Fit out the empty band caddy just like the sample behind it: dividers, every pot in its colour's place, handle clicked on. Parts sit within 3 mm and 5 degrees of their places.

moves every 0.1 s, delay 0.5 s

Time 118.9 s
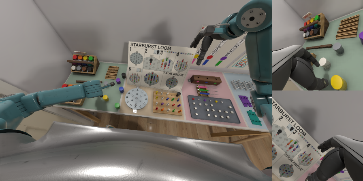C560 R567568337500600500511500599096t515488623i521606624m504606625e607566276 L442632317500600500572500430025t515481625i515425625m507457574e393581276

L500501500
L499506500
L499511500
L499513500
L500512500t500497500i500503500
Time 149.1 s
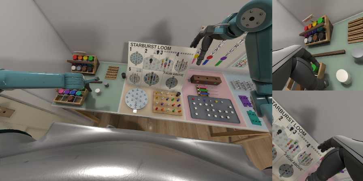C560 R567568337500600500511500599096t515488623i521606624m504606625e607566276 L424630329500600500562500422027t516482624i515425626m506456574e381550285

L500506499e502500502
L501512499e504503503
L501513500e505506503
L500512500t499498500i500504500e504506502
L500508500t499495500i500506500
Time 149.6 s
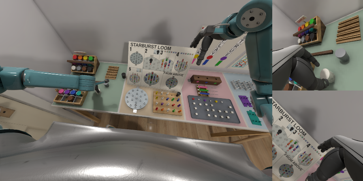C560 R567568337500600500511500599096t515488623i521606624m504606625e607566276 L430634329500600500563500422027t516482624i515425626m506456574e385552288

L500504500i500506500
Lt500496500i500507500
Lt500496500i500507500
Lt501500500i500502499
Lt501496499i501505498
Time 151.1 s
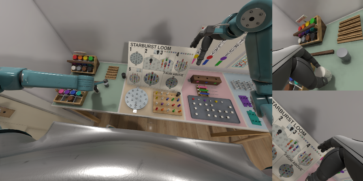C560 R567568337500600500511500599096t515488623i521606624m504606625e607566276 L426631330500600500562500422018t515477624i515433625m507456569e380548284

L449501481501500500500
L451502474
L454503473
L455504474e495492461
L458506476e497495466
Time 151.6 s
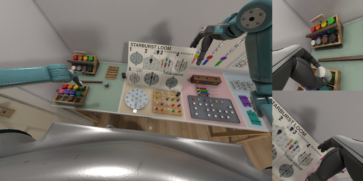C560 R567568337500600500511500599096t515488623i521606624m504606625e607566276 L399623334500600500562499422018t515477624i515433625m507456565e369541264

L468508482e498497478
L479509488e499498489
L489506494e499500497
Le500500500
hold
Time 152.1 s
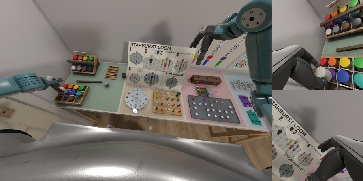C560 R567568337500600500511500599096t515488623i521606624m504606625e607566276 L374624320500600500562500422018t515477624i515433625m507456565e364536242

hold
hold
hold
L500507501
L500514502
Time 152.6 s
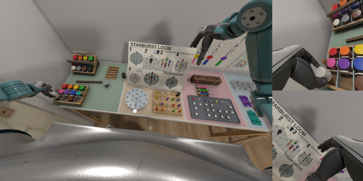C560 R567568337500600500511500599096t515488623i521606624m504606625e607566276 L366627316500600500562500422018t515477624i515433625m507456565e364536239

L500520502
L500522501
L501518500
L500512499t500495499i501505499
L500507500t500498500i500502500
Lt500501500i500499500
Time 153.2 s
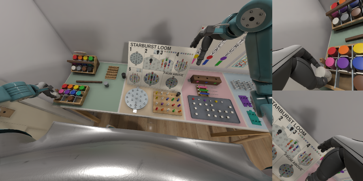C560 R567568337500600500511500599096t515488623i521606624m504606625e607566276 L366631316500600500562500422018t515477624i515433625m507456565e364537243

L500501500t500502500i500499500
Lt500502500i500498500
Lt500503500i500498500
Lt500505500i500494500m500500501
Lt500502500i500494500m500501505
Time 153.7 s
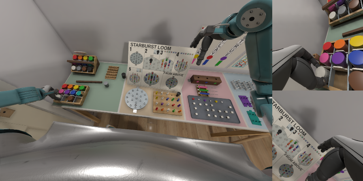C560 R567568337500600500511500599096t515488623i521606624m504606625e607566276 L366639317500600500562500422018t515478625i515433626m507456565e365539248

Lm500500506
L501498500m500500506
L503491501m500500504
L507482503
L519476508500499500500i500499500m500500502
L533476512500498500500
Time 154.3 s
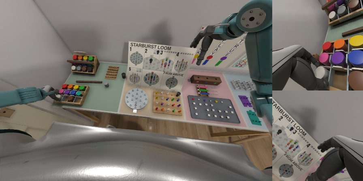C560 R567568337500600500511500599096t515488623i521606624m504606625e607566276 L366639316500600500562500422026t515482625i515426626m507457568e365539248

L543482516500498500500
L547489519500498500500
L550495520499498500500
L551500519499497500500e513508547
L551502519500497500500e519508551
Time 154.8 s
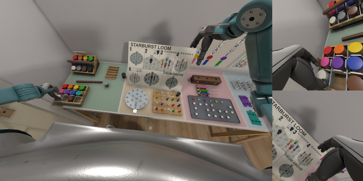C560 R567568337500600500511500599096t515488623i521606624m504606625e607566276 L372631319500600501563500423026t515482625i515424626m507457574e364538247

L550503519e523508550
L550505519500498500500
L549505519500497500500
L549505518
L548506517500498500500
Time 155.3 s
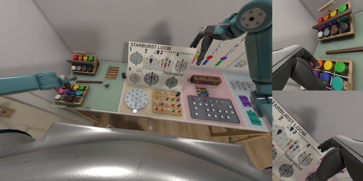C560 R567568337500600500511500599096t515488623i521606624m504606625e607566276 L398627329500600500567500426026t515482625i515424626m507457574e370542268

L546508517500498500500e538511534
L542509516500498500500e538510529
L532509512500498500500e530509520
L522509507
L511506504
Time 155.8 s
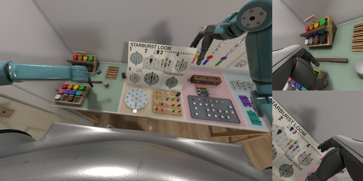C560 R567568337500600500511500599096t515488623i521606624m504606625e607566276 L425629339500600500570500428026t515482625i515424626m507457574e387548292

hold
hold
hold
L499506501
L498512502
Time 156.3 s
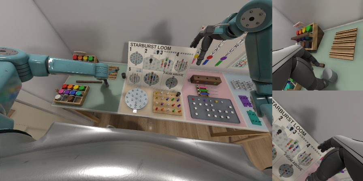C560 R567568337500600500511500599096t515488623i521606624m504606625e607566276 L442634345500600500572500431026t515482625i515424626m507457574e401553302

L499514501
L500512500t500497500i500504500
L500508500t500494500i500506500
L499504500i500506500
L500501500t500495500i500506500
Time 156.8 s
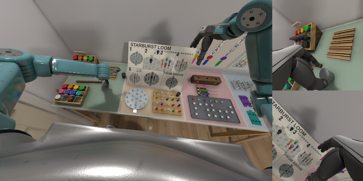C560 R567568337500600500511500599096t515488623i521606624m504606625e607566276 L442637346500600500572500431026t515482625i515424626m507457574e402554302

Lt500496500i500506500
Lt500498499i500503499
Lt501494498i501506498m500500497
L500499500i501506498
L498492500t501493499i501507499m500500497
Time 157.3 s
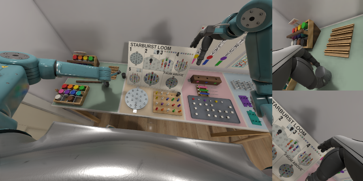C560 R567568337500600500511500599096t515488623i521606624m504606625e607566276 L442640346500600500572500431018t515476625i515431626m507457574e403556302

L493483500m500500497
L480477498t500493499m500500497e480482492
L468475496m500500497
L459477496
L454482496m500500497
L451486496
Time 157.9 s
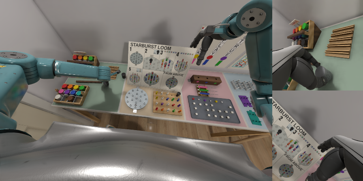C560 R567568337500600500511500599096t515488623i521606624m504606625e607566276 L441637346500600500572500431017t515476624i515432626m507456571e400554301

L451490493
L454492484m500499498e471488464
L457493474e473489460
L460495469
L461497468
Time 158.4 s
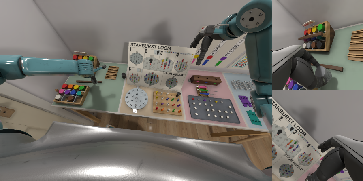C560 R567568337500600500511500599096t515488623i521606624m504606625e607566276 L419626344500600500572500431017t515476624i515432626m507456566e383546288

L462498468
L463499469
L464503471
L467507473
L477511480
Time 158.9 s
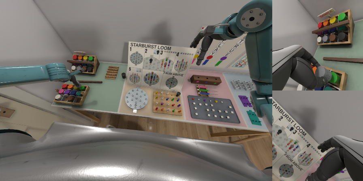C560 R567568337500600500511500599096t515488623i521606624m504606625e607566276 L396623330500600500572500431017t515476624i515432626m507455564e369541266

L486512489
L494509496
L498503499
hold
hold
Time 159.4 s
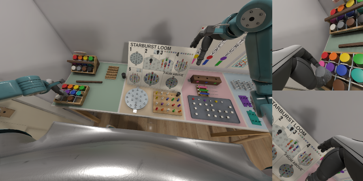C560 R567568337500600500511500599096t515488623i521606624m504606625e607566276 L378625316500600500572500431017t515476624i515432626m507455564e364538245

L500507501
L500514501
L501520500
L500522500
L500518500
L500512500t501495499i501505499
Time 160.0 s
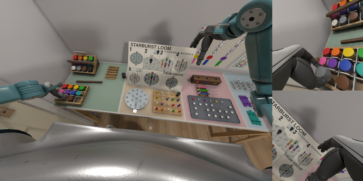C560 R567568337500600500511500599096t515488623i521606624m504606625e607566276 L377627315500600500572500431017t515476624i515432626m507455564e364538246

L500506500t500498500i500502500
L500503500t500501500i500499500
Lt500501500i500499500
Lt500502500i500498500
Lt500502500i500498500
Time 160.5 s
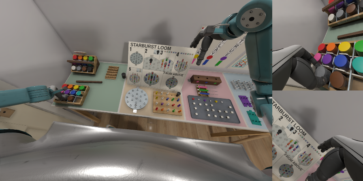C560 R567568337500600500511500599096t515488623i521606624m504606625e607566276 L377637315500600500572500431017t515476624i515432626m507455564e365540252

Lt500505500i500494500m500500502
Lt500503500m500501505
Lm500501507
L501499500i500499500m499500506
L502491501m499500504
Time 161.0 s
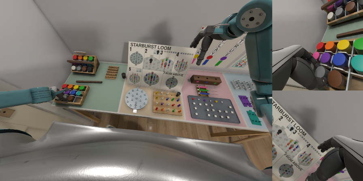C560 R567568337500600500511500599096t515488623i521606624m504606625e607566276 L377639315500600500572500431021t515478624i515429626m507455564e365540253

L505483503500501500500m500500503
L515476508500505500500
L527473514500509500500
L536477520500511500500
L542485522500513500500
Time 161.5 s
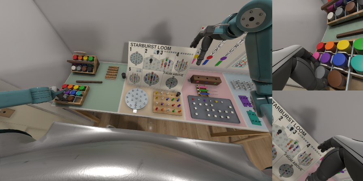C560 R567568337500600500511500599096t515488623i521606624m504606625e607566276 L377637315500600500572500431026t515481624i515424626m506456572e365540252

L544491524500514500500
L545495524500514500500e510503535
L546498525500514500500
L546500525500514500500
L547503524499514499500
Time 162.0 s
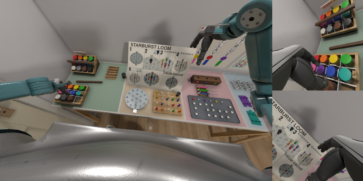C560 R567568337500600500511500599096t515488623i521606624m504606625e607566276 L392625323500600500560500420026t515481624i515424626m507456574e366540255

L547503525500514499500
L546504524500515500500e524505536
L546505524500515500500e526503535
L546505524500514499500e527503532
L545505524501514500500e528504529
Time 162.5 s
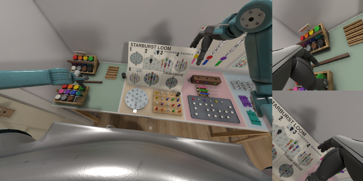C560 R567568337500600500511500599096t515488623i521606624m504606625e607566276 L417625336500600500537500407026t515481624i515424626m507456574e373542275

L544505523501514500500e530505527
L543506523500513500500e531505525
L542506523500513499500e532505523
L541507522500513499500e532505520
L540507521501513500500e533505518
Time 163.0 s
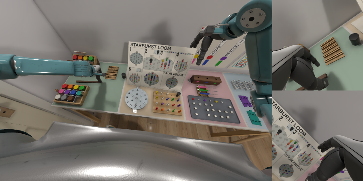C560 R567568337500600500511500599096t515488623i521606624m504606625e607566276 L442627350500600500510500401026t515481624i515424626m507456574e388545293

L538508519501512500500
L529509515500509500500
L519509511500506499500
L509505505
hold
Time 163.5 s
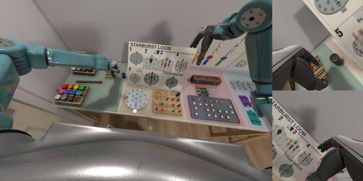C560 R567568337500600500511500599096t515488623i521606624m504606625e607566276 L465631362500600499486499401026t515481624i515424626m507456574e406547306

L500500500501500500500
hold
hold
L500506500
L500512500
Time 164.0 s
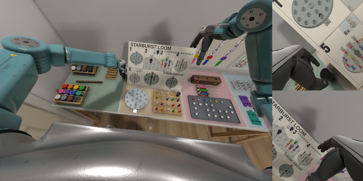C560 R567568337500600500511500599096t515488623i521606624m504606625e607566276 L474634367500600499476499403026t515481624i515424626m507456574e414550309

L500513500
L500512501t500497500i500505499
L499508500t500495500i500507499
L499504500i500506500
Lt500496500i500504500
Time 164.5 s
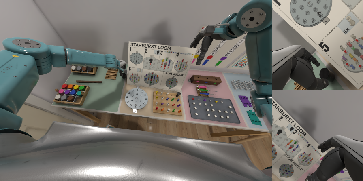C560 R567568337500600500511500599096t515488623i521606624m504606625e607566276 L474637367500600500476500403026t515481624i515424626m507456574e415551309

Lt500496500i500504500
Lt500499500i500502500
Lt501496499i501505499m500500499
L500499500t501494499i501507499m500500497
L496494497500499500500t501493499i501508499
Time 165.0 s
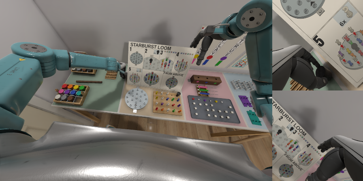C560 R567568337500600500511500599096t515488623i521606624m504606625e607566276 L474640367500600500476500403018t515477624i515431625m507456574e416554308

L491488493500496500500m500500497e488490498
L479485486500492500500m500500497e477488494
L469484478500489500500m500500497e468489488
L463485473499487500500m500500497
L461485472499487500500
L460486471500486500500m500500497
L459487471500486500500
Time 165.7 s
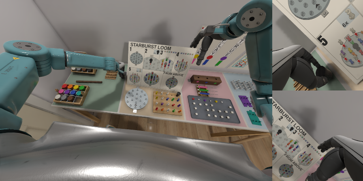C560 R567568337500600500511500599096t515488623i521606624m504606625e607566276 L469636364500600500482500402017t515476625i516432626m507456570e410551307

L459488470499486500500e470492475
L459487470499485501500e471491473
L459487470499485501500e472491470
L459487471499486500500e473491467
L459487471500486500500
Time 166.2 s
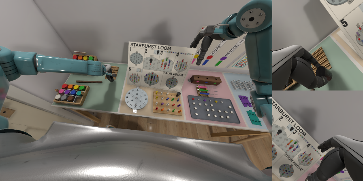C560 R567568337500600500511500599096t515488623i521606624m504606625e607566276 L448628348501600501507501400017t515476625i516432626m507456565e390547295

L459488471500486500500
L460488471499486501500
L460490471499486501500
L461494472499486500500
L463500473500487500500
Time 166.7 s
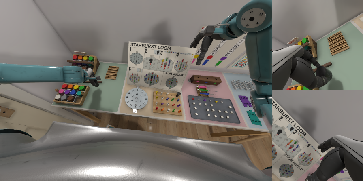C560 R567568337500600500511500599096t515488623i521606624m504606625e607566276 L426621332501600500533500406017t515476625i516432626m507456565e375542277

L470511478500489500500
L477522484499492500500
L487525491499495501500
L496521497
L500512500
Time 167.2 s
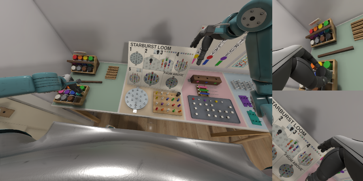C560 R567568337500600500511500599096t515488623i521606624m504606625e607566276 L405617317501600500556500417017t515476625i516432626m507456565e366539254

hold
hold
hold
hold
hold
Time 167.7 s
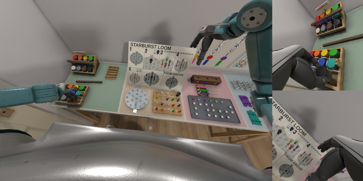C560 R567568337500600500511500599096t515488623i521606624m504606625e607566276 L399627312500600500563500422017t515476625i516432626m507456565e366540254

L501500500
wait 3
L499506500
L499513500
L499520500
L499522500
L500518500
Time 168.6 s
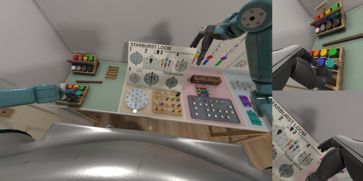C560 R567568337500600500511500599096t515488623i521606624m504606625e607566276 L399627312500600500563500422017t515476625i516432626m507456565e366540254

L500512500t500495499i500505499m500499500
L500507499t500498500i500502500m500499500
L500503500t500501500i500499500m500501500
Lt500501500i500499500m500501500
Lt500502500i500498500
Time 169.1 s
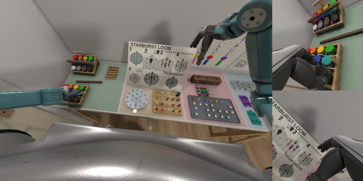C560 R567568337500600500511500599096t515488623i521606624m504606625e607566276 L399636312500600500563500422017t515476625i516432626m507456565e367543260

Lt500502500i500497500
Lt500505500i500494500m500500502
Lt500504500m500500505
Lt500502500m500500506
Lm500500506
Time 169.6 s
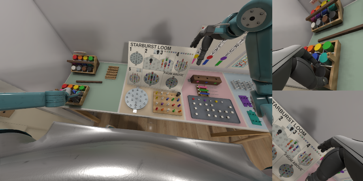C560 R567568337500600500511500599096t515488623i521606624m504606625e607566276 L399638312500600500563500422019t515478625i515430626m507457565e368544261

L500498500
L500492500m499500503
L500484500i500500499
L500476500
L500474500
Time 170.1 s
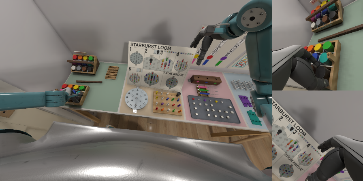C560 R567568337500600500511500599096t515488623i521606624m504606625e607566276 L398638312500600500563500422026t515482625i515425626m507457571e368544261

L500478500
L500486500
L500493500
L500498500
hold
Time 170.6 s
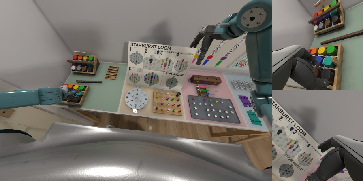C560 R567568337500600500511500599096t515488623i521606624m504606625e607566276 L399629312500600500563500422026t515482625i515425625m506457574e366541255

hold
hold
hold
hold
L500501500
hold
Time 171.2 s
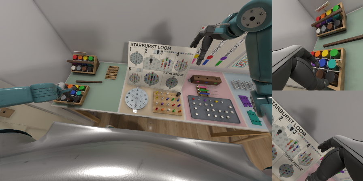C560 R567568337500600500511500599096t515488623i521606624m504606625e607566276 L399625312500600500563500422026t515482625i515425625m506457574e365540253

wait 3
Lt500505501i500493502m500500508
Lt500516501i501486502m499493527
Lt500524499i503479500m498467545
Lt500524497i505479497m498443539
Li505485497m500446520
Lm501472503
Lm500488500
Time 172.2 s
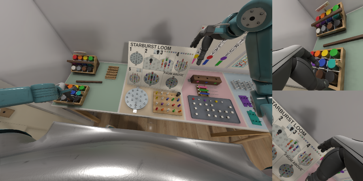C560 R567568337500600500511500599096t515488623i521606624m504606625e607566276 L399625312500600500563500422037t515488626i515416627m506457586e365540253

Li500499500
hold
hold
hold
L500497502500502500500t500490502i500504502m500505500
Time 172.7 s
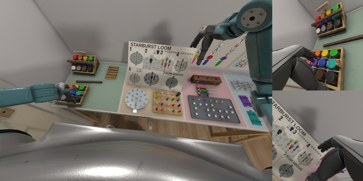C560 R567568337500600500511500599096t515488623i521606624m504606625e607566276 L399625312500600500563500422096t515512623i521395624m504397625e365540253

L501495506500503500500t500485502i500510501m500510500
L502496512500506500500t500484501i500512501m500512500
L503499517501508500500t500489500i500512500m500512500
L504502521501510500500t500490500i500511500m500512500
L504504524500512500500t500488500i500511500m500512500
L504504525500512499500t500487500i500511500m500512500
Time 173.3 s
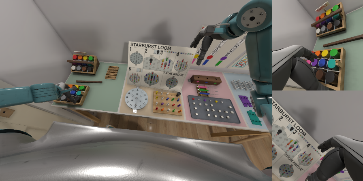C560 R567568337500600500511500599096t515488623i521606624m504606625e607566276 L399624313500600500561500421095t515507624i521397625m504397625e365539252

L504505525500512499500t500490500i500511500m500512500
L505506526500513500500t500491500i500512500m500512500
L505507526501513500500t501500500i500502500m500501500e505500517
L504507525501512500500t501494499i500504499m500502499
L504507525501512500500t500497500i500504500m500504500
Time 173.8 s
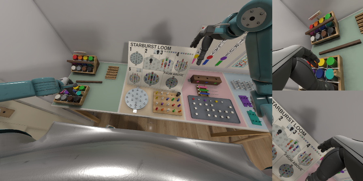C560 R567568337500600500511500599096t515488623i521606624m504606625e607566276 L400625323500600500547500412054t515486625i521417626m504417626e366540257

L504509524500512500500t500498500i500504500m500503500
L504509524500511500500i500501500
L504510524500511500500t500498500i500501500m500501500
L504513522500511500500t500494498i500504499m500502499
L504515520501510500500t500498500i500501500m500501500
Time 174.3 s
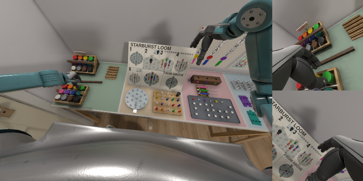C560 R567568337500600500511500599096t515488623i521606624m504606625e607566276 L403629337500600500525500403034t515476624i521428625m504427625e369542267

L503517517501508500500t500502500m500501500
L501515510500505500500
L500511504
L500506501
hold
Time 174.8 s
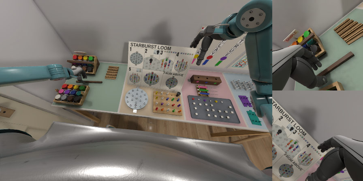C560 R567568337500600500511500599096t515488623i521606624m504606625e607566276 L405635350500600500504500400025t515472624i521433625m504431625e375544277

hold
hold
L500505500
L500511500500501500500
L500514500
